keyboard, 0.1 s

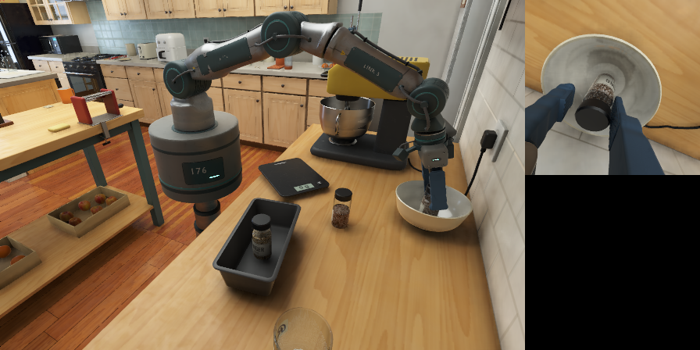R 425 414 611, 25 96 -8, 27 1 96, 58. Camera 491, -1 50 87, 100 3 0

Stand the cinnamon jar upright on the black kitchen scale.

> r4 w1
